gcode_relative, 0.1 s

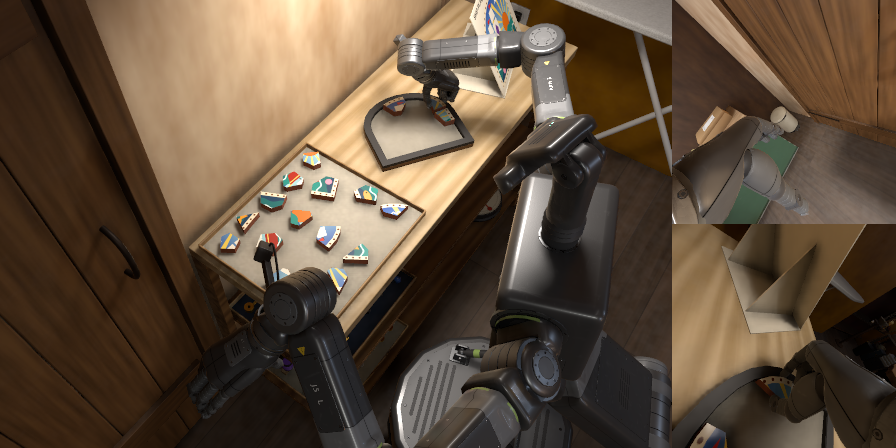R 347 -595 44, -1 1 -100, -75 -66 0, 18, tips 16 22 124, 15 66 125, 7 44 67, -10 41 60, -21 40 54. L 447 396 365, 0 0 -100, -76 -64 0, 96, tips 15 12 123, 21 -106 124, 4 -106 125, -13 -107 122, -28 -104 102. Base. Camera 189 665 1240, 20 -54 -82, -95 -33 -1

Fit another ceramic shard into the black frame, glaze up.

T1 G91 G1 X-0.6 Y0.5 Z-1.0 A0.0 B0.0 C0.0 S2.7
T1 M100 (little) -0.3 -0.1 2.1
